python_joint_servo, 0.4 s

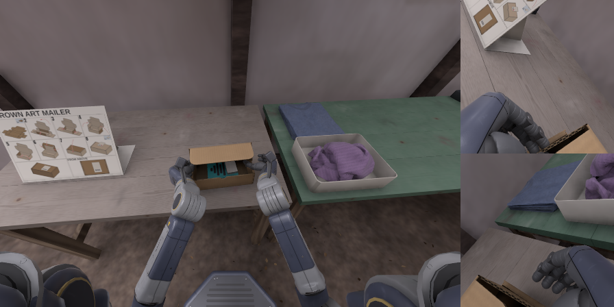R joints 0 1 -24 114 -29 -59 115, 522 -91 129, 72 54 -42, 51 -84 -21, 58, tips 15 11 124, 22 83 125, 4 83 125, -12 84 122, -27 85 109. L joints 23 -3 -48 116 -46 -68 130, 502 151 131, 86 -30 -41, -23 -95 21, 1, tips 15 -38 124, 21 -53 125, 4 -55 127, -12 -50 121, -28 -50 109. Torso joints 566. Base. Head 0 48. Camera 110 0 625, 67 0 -74, 0 -100 0
right.servo_j([0.006, 0.010, -0.427, 1.988, -0.514, -1.028, 2.006])
right.gripper.move(0.058)
right.move_thumb(0.015, 0.011, 0.124)
right.move_index(0.022, 0.083, 0.125)
right.move_middle(0.004, 0.083, 0.125)
right.move_ring(-0.012, 0.084, 0.122)
right.move_little(-0.027, 0.085, 0.109)
left.servo_j([0.399, -0.052, -0.843, 2.026, -0.811, -1.185, 2.274])
left.gripper.move(0.001)
left.move_thumb(0.015, -0.038, 0.124)
left.move_index(0.021, -0.053, 0.125)
left.move_middle(0.004, -0.055, 0.127)
left.move_ring(-0.012, -0.050, 0.121)
left.move_little(-0.028, -0.050, 0.109)
torso.move(0.566)
base.move(0.000, 0.000, 0.000)
head.move(0.000, 0.839)

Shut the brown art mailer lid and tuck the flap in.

right.servo_j([0.140, 0.032, -0.259, 2.139, -0.060, -1.177, 1.257])
right.gripper.move(0.059)
right.move_thumb(0.015, 0.010, 0.125)
right.move_middle(0.004, 0.084, 0.124)
right.move_little(-0.027, 0.086, 0.109)
left.servo_j([0.401, -0.046, -0.842, 2.021, -0.794, -1.183, 2.267])
left.gripper.move(0.000)
left.move_thumb(0.018, -0.052, 0.120)
left.move_index(0.020, -0.050, 0.124)
left.move_middle(0.005, -0.044, 0.122)
head.move(-0.002, 0.838)
